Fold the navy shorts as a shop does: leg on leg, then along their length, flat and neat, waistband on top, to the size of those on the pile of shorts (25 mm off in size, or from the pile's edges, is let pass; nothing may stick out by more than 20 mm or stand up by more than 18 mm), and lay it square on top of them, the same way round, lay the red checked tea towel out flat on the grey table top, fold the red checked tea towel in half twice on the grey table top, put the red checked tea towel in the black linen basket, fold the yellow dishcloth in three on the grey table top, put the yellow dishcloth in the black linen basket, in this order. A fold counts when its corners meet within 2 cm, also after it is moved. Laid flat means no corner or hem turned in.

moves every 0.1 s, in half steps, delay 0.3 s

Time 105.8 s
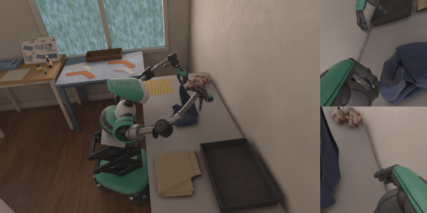C538 R564746554500600500554500584096t515488623i521606624m504606625r487607622l472604602e492736491 L529737620500600500427500568000t516453621i522442626m505450622r488450622l472448609e461742675

Re487474494 L497468500e493468493
R498502499e487472494 L496462499e493464490
Re486474495 L498462499e494464488
Re485466497 L503458500e491456489
Re485466497 L500458500e491456489
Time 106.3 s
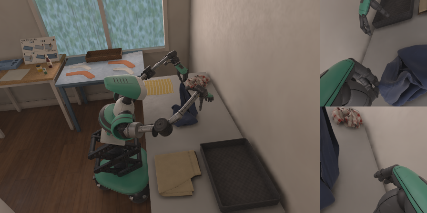C538 R564745554500600500554500584096t515488623i521606624m504606625r487607622l472604602e491733490 L529731620501600500427501568000t516453621i522442626m505450622r488450622l472448609e461738673

Re487470498 L498456499e492458487
R501500498e487470501 L500456500e493458485
Re486468502 L500454500e492456487
Re486468502 L500454500e492456487
Re488470504 L500458500e492458487
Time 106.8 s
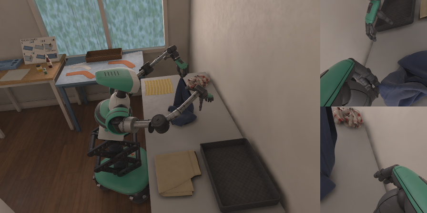C538 R564746554500600500554500584096t515488623i521606624m504606625r487607622l472604602e486723489 L529719620501600500427500568000t516453621i522442626m505450622r488450622l472448609e458724669

R500498500e487468505 L500460500e492458487
Re488468506 L500460500e492456487
Re488470506 L500458500e492458487
Re488472506 L500460500e495460487
Re490470507 L500462500e494462488
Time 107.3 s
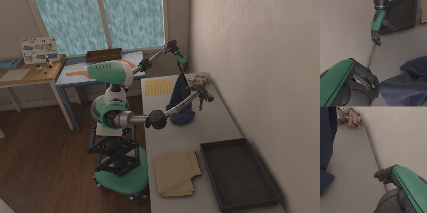C538 R564745554500600500554500584096t515488623i521606624m504606625r487607622l472604602e483716490 L529709620500600500427500568000t516453621i522442626m505450622r488450622l472448609e457715666

R500498500e491474509 L500466500e494464488
Re491476509 L500468500e494466488
Re491478509 L500472500e495472489
Re493482507 L500476500e498476489
R499498502e494486505 L500480500e501482488
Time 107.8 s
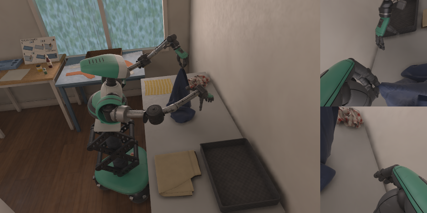C538 R564746554500600500554500584096t515488623i521606624m504606625r487607622l472604602e481708492 L530699620500600500427500568000t516453621i522442626m505450622r488450622l472448609e455704663

Re495488504 L500482500
R500496500 L500486500499500502500
R498496499e497494500 L500488500e505496489
Le505504489
L498494499
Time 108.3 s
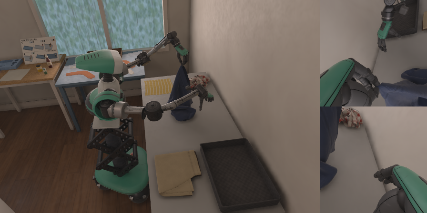C538 R564745554500600500554500584096t515488623i521606624m504606625r487607622l472604602e479703495 L530693620500600500427500568000t516453621i522442626m505450622r488450622l472448609e454699660

hold
R500496500
hold
hold
hold
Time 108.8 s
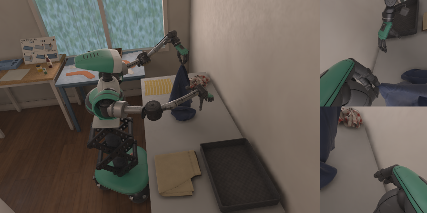C538 R564745554500600500554500584096t515488623i521606624m504606625r487607622l472604602e479703495 L530693620499600500427500568000t516453621i522442626m505450622r488450622l472448609e455699659

hold
hold
hold
hold
hold
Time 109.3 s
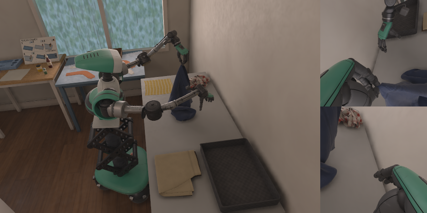C538 R564745554500600500554500584096t515488623i521606624m504606625r487607622l472604602e479703495 L530693620499600500427500568000t516453621i522442626m505450622r488450622l472448609e455699659

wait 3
R496500502t500504501i500497501m500496500r500496500l500497502 L482498497
R491502506t500509501i500491501m500491500r500491500l500493504 L462500495500498500500
R484504508t500510501i500489501m500488500r500488500l500491504 L441502493500496500500
R482506512t500513500i500488500m500488500r500488500l501491504 L427506493500496500500
R480508515t500512500i500489500m500488500r500488500l501492503 L418510491500496500500
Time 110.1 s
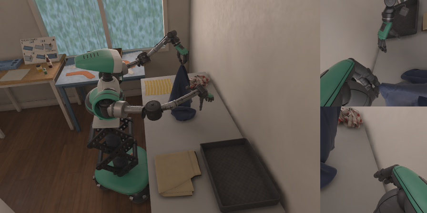C538 R564745554500600500554500584096t515489623i521605624m504605625r488606622l472604603e479703495 L529693620500600500427500568000t516453621i522442626m505450622r488450622l472448609e455699659

R481508516t500512500i500489500m500488500r500488500l500491502 L420516492500494500500
R483508517t500513500i500489500m500488500r500488500l500491501 L423526497500492500500
R485508518t500504500i500499500m500499500r500495500 L429538504499492502500
R486508520t500513499i500495500m500498500r500496500l500495500 L434546510499494502500
R489508519t500501500i500496500m500496500r500497500l500496500 L439552513499494502500e441528546
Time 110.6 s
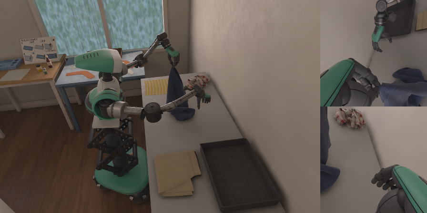C538 R559748557500600500554500584060t515509624i521584626m504584625r488584622l473587609e478704491 L509696617501600500423501564000t516453621i522442626m505450622r488450622l472448609e445709672

R488510521t500502500m500495500 L442554516499492502500
R485510524t500503500i500497500m500499500l500498500 L444556517500492503500
R483512527t501514498i500493499m500498499 L444558517500492503500
R484514530500498500500t500499500i500499500m500499500 L447558519499490502500
R482514536i500502500 L449560520499490502500
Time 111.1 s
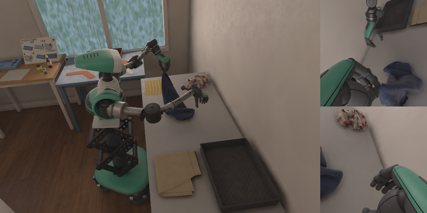C538 R556750562500600500554500584046t515517624i521578626m504578625r488578622l473580609e478705491 L494708620501600500419501559000t516453621i522442626m505450622r488450622l472448609e433716681

R482514539500498500500 L451560521499490502500
R481514541500496500500e502500514 L455560522500492500500
R482514543e505498521 L458558522500492500500
R485512538501498498500 L465550519500494500500
R488510528 L475536514500494500500
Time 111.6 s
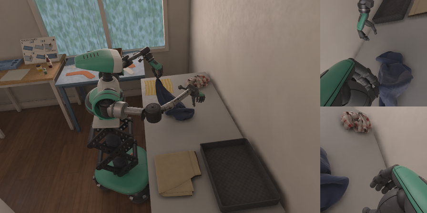C538 R552754571500600500553500585044t515518624i521577625m504577625r488577622l472579609e478706493 L480724625500600500414500551000t516453621i522442626m505450622r488450622l472448609e408716691

R492506514 L489520509
hold
hold
hold
hold
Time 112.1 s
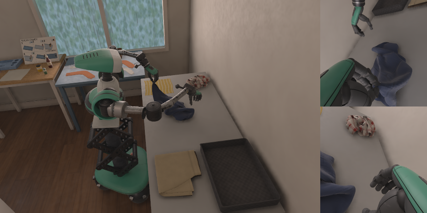C538 R548757579501600500551500586045t515517624i521577625m504577625r488577622l472579609e479706497 L472736629500600501411500547000t516453621i522442626m505450622r488450622l472448609e385695692

hold
hold
hold
R500498500
hold
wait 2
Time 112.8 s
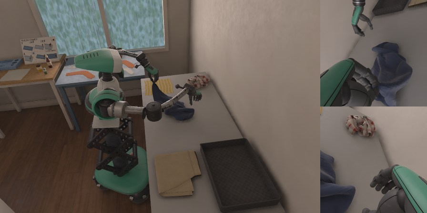C538 R548757579501600500551500586045t515517624i521577625m504577625r488577622l472579609e479706497 L472736629500600501411500546000t516453621i522442626m505450622r488450622l472448609e384695692

R495500514500498500500
R493504531500494500500
R488510552499492502500
R484514564499492502500
R482520571500490500500
R482524568501490498500e503508551
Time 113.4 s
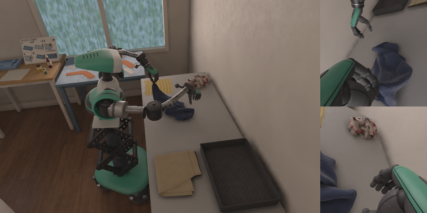C538 R546758585500600500548500587045t515517624i521577625m504577625r488577622l472579609e480707501 L472736629500600501411500546000t516453621i522442626m505450622r488450622l472448609e384695692

R480528567500490500500
R478530563500490500500
R476536562500490500500
R477540557501490498500
R476546552501490498500
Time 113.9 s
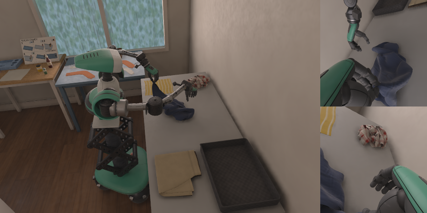C538 R541765603499600500540501592045t515517624i521577625m504577625r488577622l472579609e480710516 L472736629500600501411500546000t516453621i522442626m505450622r488450622l472448609e384695692

R475548546500492500500
R479542537500494500500
R487530525
R492516511
hold
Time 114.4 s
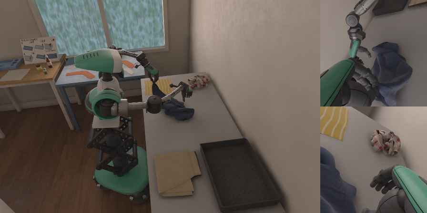C538 R534776616499600500533500595045t515517624i521577625m504577625r488577622l472579609e477717528 L472736629500600501411500546000t516453621i522442626m505450622r488450622l472448609e384695692

hold
hold
R498512506500498500500
R494526513
R491534516
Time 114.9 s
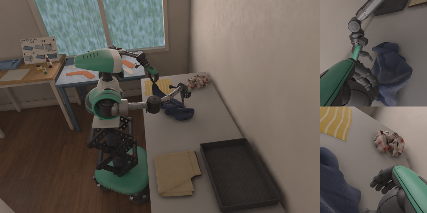C538 R533779618500600500532500595045t515517624i521577625m504577625r488577622l472579609e477718529 L472736629500600501411500546000t516453621i522442626m505450622r488450622l472448609e384695692

R494530513500500497500
R494518508
hold
hold
hold
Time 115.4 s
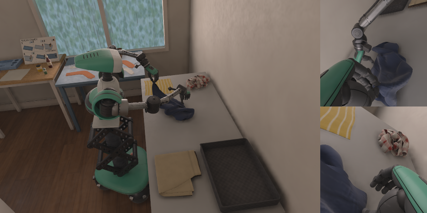C538 R532786621500600500531500595045t515517624i521577625m504577625r488577622l472579609e475722533 L472736629500600501411500546000t516453621i522442626m505450622r488450622l472448609e384695692

R500500500
R498504499
R498508499e501498498
R498510499502502501500
R498510499
R498512499
R498512499
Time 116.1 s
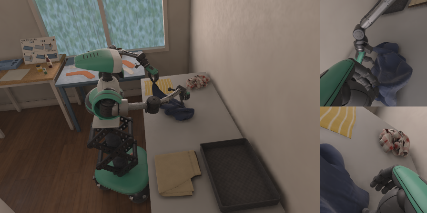C538 R532787621500600500531500595045t515517624i521577625m504577625r488577622l472579609e475722533 L472736629500600501411500546000t516453621i522442626m505450622r488450622l472448609e384695692

R497510500
R498510499
R498512499
R498512499
R497512500
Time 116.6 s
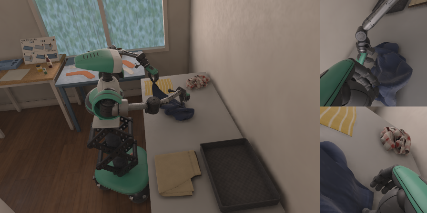C538 R531790621500600500532500595045t515517624i521577625m504577625r488577622l472579609e475723533 L472736629500600501411500546000t516453621i522442626m505450622r488450622l472448609e384695692

R498510499
R498508499
R498506499
hold
hold
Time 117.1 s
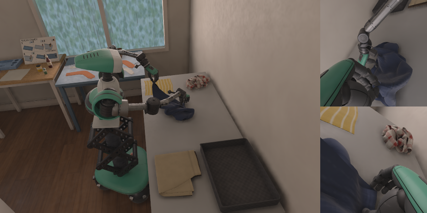C538 R531793620500600500532500595045t515517624i521577625m504577625r488577622l472579609e474725533 L472736629500600501411500546000t516453621i522442626m505450622r488450622l472448609e384695692

hold
Rt500499500
Rt500501500i500499500r500496500l500496500
Rt501510499i500495499m500497499r500494500l500494500
R500504500t501519497i500490499m500495499
Rt502523495i500489498m500493499
R500504500t501515497i500492499m500494499r500497500l500497500 L500500500
Rt500503500m500495500r500495500l500495500
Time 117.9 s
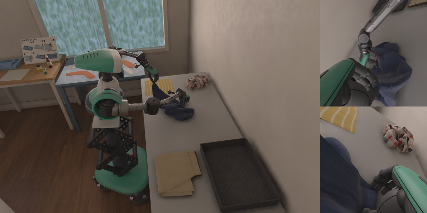C538 R531793620500600500532500595043t515519624i521576625m504577625r488574622l472576609e474725533 L472736629500600501411500546000t516453621i522442626m505450622r488450622l472448609e384695692

R500502500t499496502i500499501r500494500l500494500
R500504500t499494502i500500501r500495500l500495500
Rr500496500l500496500
Rt499495501m500498500
R498506499t499496501i500501500
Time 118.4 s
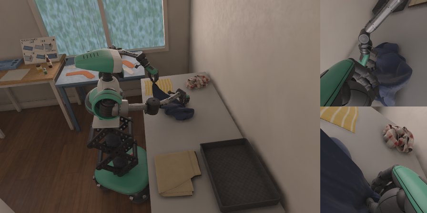C538 R531794620500600500532500595016t516536622i521566624m504569625r488567622l472569609e474725533 L472736629500600501411500546000t516453621i522442626m505450622r488450622l472448609e384695692

Rt499494501i500503500m500500501r500503500l500503500
R500506497t499490502i500505501m500503501r500507500l500507500
Rt500489502i500506501m500504501r500508500l500509500
Rt500489502m500504500r500506500
Rt500490502i500504500m500503500
R500506497t500490501
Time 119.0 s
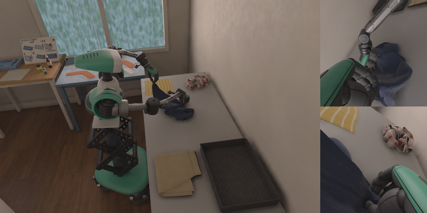C538 R531794621500600501532499595024t515530623i521568625m504569625r488568622l472570609e474725534 L472736629500600501411500546000t516453621i522442626m505450622r488450622l472448609e384695692

R500506497i500501500
Rt500498501r500497500l500497500
Rt500508499i500496499m500498499r500495500l500495500
R500504497t501518496i500491498m500495499
Rt502527492i500486497m500493498
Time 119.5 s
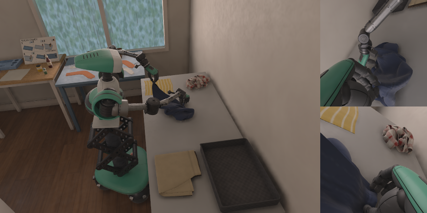C538 R530793621500600500532500595036t515522624i521573625m504573625r488572622l472575609e474725534 L472736629500600501411500546000t516453621i522442626m505450622r488450622l472448609e384695692

R502504501t502524491i500488497m500493498r500498500l500498500
Rt502516495i500490498m500494499r500497500l500497500
R500502500t501509497i499491498r500497500l500496500
R498504499t500505499i499492498r500497500
Rt500502500i499494499m500498500r500497500l501497500
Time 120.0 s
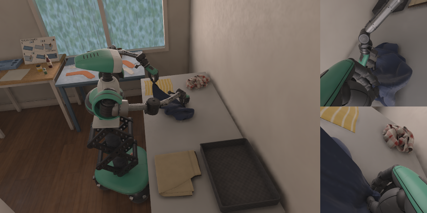C538 R531794620500600500532500595010t516541620i521565624m504567624r488567622l472569609e474725533 L472736629500600501411500546000t516453621i522442626m505450622r488450622l472448609e384695692

Rt500498501i500496499m500500501r500497500
R500506500t500497502i500497500l500498500
Rt499496501i500498500
Rt499499500i500497500r500499500l500499500
R500506497t499499501i500498500r500499500l500499500
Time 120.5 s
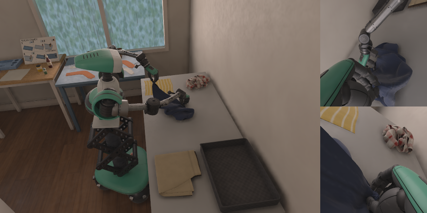C538 R531794620500600501532499595011t516539622i521565624m504564624r488562622l473564609e474726533 L472736629500600501411500546000t516453621i522442626m505450622r488450622l472448609e384695692

Rt500504499i500496499m500498500
Rt501513496i500491498m500496499l500499500
Rt502522491i500486496m500493498r500499500
R500504500t502521491i500486496l500499500
R500504500t501518492i499488496m500494498r500498500l500498500
Ri499487496r500498500
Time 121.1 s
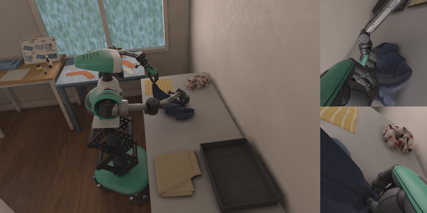C538 R531794620500600501532499595005t517542621i521561624m504562624r488560622l472562609e474726533 L472736629500600501411500546000t516453621i522442626m505450622r488450622l472448609e384695692

Rm501494498l500498500
Rt502519491i500486495m501493498r500498500
Rl500498500
R498506499i499486495
R498506499m500493498r500499500
hold
Rt501520491
Ri499485495
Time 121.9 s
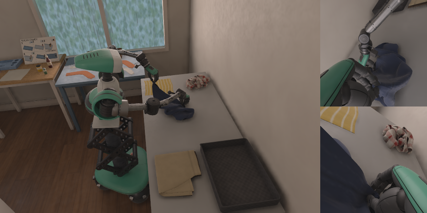C538 R531794621500600501532499595003t517543621i521560625m504561625r488556622l472558609e474726533 L472736629500600501411500546000t516453621i522442626m505450622r488450622l472448609e384695692

Rm501492497
Rt502520490r500499500l500499500
Rt502521490i500484494
R500500497499502502500m500492497 L500496500
R497484493 L503488500
R495462489500504500500 L504476498
R494436484500506500500 L505464496499498502500
R492422477497506500500m501492497r500499500l500499500 L506456495
R491416474497506500500 L506454495
